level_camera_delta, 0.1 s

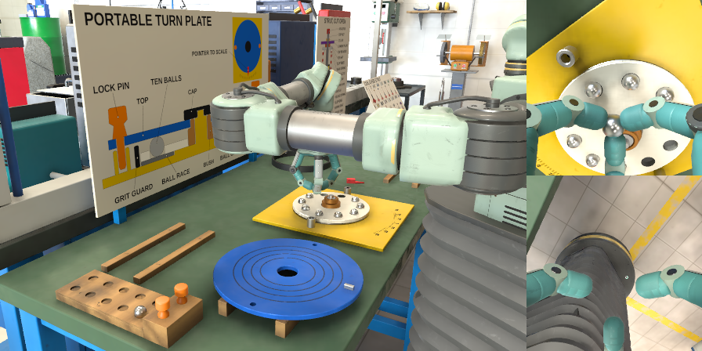R 593 255 1085, 0 100 0, 90 0 -44, 40, tips 0 -28 133, 24 14 133, -24 13 133. L 121 354 969, 1 100 0, -85 1 53, 14, tips 0 14 131, 14 -7 132, -14 -7 132. Base. Camera 424, 0 31 95, 100 -1 0

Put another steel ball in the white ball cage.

R500500500500500500499t500499499i500500500m500500500 L544500555501500500486t500497499i494503495m508504495 B500500500
